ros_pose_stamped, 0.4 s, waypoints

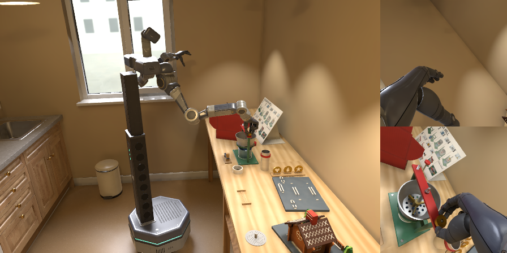R 519 -529 227, 0 0 -100, 95 30 0, 25, tips 15 27 125, 24 67 126, 6 66 126, -10 40 66, -21 39 59. L 521 418 600, 73 22 -64, -62 -18 -76, 96, tips 15 12 123, 21 -106 124, 4 -106 125, -13 -107 122, -28 -104 102. Base. Camera -513 -1873 942, 38 85 -37, 90 -43 -4
right_pose: {position: {x: 0.5195, y: -0.5285, z: 0.2273}, orientation: {x: 0.592, y: 0.806, z: 0.002, w: 0.000}}
right_gripper: {position: 0.0246}
right_thumb: {thumb_x: 0.0152, thumb_y: 0.0267, thumb_z: 0.1246}
right_index: {index_x: 0.0238, index_y: 0.0669, index_z: 0.1255}
right_middle: {middle_x: 0.0059, middle_y: 0.0659, middle_z: 0.1260}
right_ring: {ring_x: -0.0101, ring_y: 0.0402, ring_z: 0.0658}
right_little: {little_x: -0.0215, little_y: 0.0390, little_z: 0.0595}
left_pose: {position: {x: 0.5205, y: 0.4183, z: 0.6003}, orientation: {x: -0.728, y: 0.540, z: -0.250, w: 0.340}}
left_gripper: {position: 0.0960}
left_thumb: {thumb_x: 0.0150, thumb_y: 0.0120, thumb_z: 0.1231}
left_index: {index_x: 0.0211, index_y: -0.1057, index_z: 0.1242}
left_middle: {middle_x: 0.0040, middle_y: -0.1062, middle_z: 0.1253}
left_ring: {ring_x: -0.0126, ring_y: -0.1069, ring_z: 0.1215}
left_little: {little_x: -0.0282, little_y: -0.1044, little_z: 0.1022}
base: {forward: 0.0000, left: 0.0000, turn_left: 0.000}

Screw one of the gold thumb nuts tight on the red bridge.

right_pose: {position: {x: 0.5195, y: -0.5281, z: 0.2268}, orientation: {x: 0.734, y: 0.679, z: 0.001, w: 0.000}}
right_gripper: {position: 0.0067}
right_thumb: {thumb_x: 0.0170, thumb_y: 0.0431, thumb_z: 0.1200}
right_index: {index_x: 0.0231, index_y: 0.0590, index_z: 0.1229}
right_middle: {middle_x: 0.0060, middle_y: 0.0570, middle_z: 0.1226}
right_ring: {ring_x: -0.0101, ring_y: 0.0402, ring_z: 0.0628}
right_little: {little_x: -0.0205, little_y: 0.0390, little_z: 0.0565}
left_pose: {position: {x: 0.5204, y: 0.4186, z: 0.6003}, orientation: {x: -0.728, y: 0.541, z: -0.250, w: 0.339}}
base: {forward: 0.0000, left: -0.0005, turn_left: 0.000}
